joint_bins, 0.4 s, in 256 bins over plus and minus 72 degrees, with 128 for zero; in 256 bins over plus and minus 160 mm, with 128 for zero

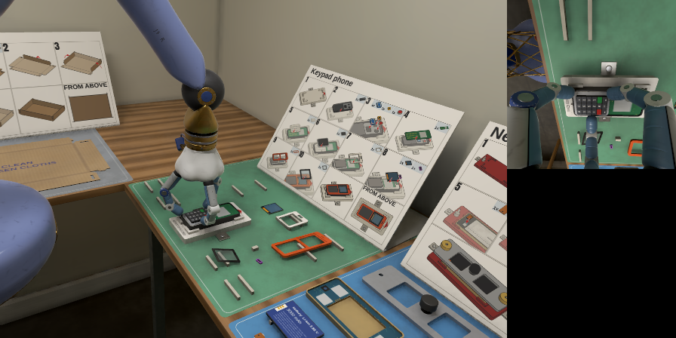R joints -13 36 -15 112 18 35 13, 483 9 850, -2 2 -100, 88 -46 -3, 52, tips 0 -36 138, 29 16 137, -28 17 137. Torso joints 541. Camera 205 -632 1293, 48 76 -44, 86 -50 7

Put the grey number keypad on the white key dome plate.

128 128 128 128 128 128 128 120 128 129 129 130 130 129 125 129 129 128
